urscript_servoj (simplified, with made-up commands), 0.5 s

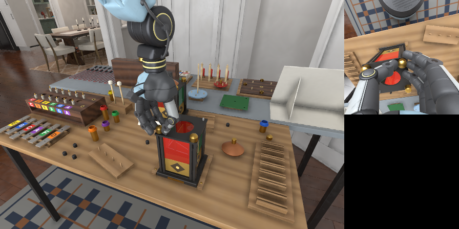R joints 3 15 -21 123 9 43 -98, 534 -189 216, 1 1 -100, 37 93 1, 20, tips 0 -21 176, 30 12 177, 0 22 179, -30 13 177. Torso joints 481. Base. Camera 99 -362 541, 81 25 -53, 27 -96 -4
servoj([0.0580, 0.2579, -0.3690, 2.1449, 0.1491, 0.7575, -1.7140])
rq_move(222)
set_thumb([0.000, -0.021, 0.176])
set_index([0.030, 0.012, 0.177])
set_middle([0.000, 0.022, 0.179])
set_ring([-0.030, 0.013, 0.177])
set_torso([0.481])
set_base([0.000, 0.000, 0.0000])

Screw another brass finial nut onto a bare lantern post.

servoj([-0.1053, 0.2752, -0.5534, 2.1538, 0.2277, 0.7542, -0.8870])
rq_move(247)
set_thumb([0.000, -0.016, 0.174])
set_middle([0.000, 0.012, 0.176])
set_ring([-0.030, 0.014, 0.177])
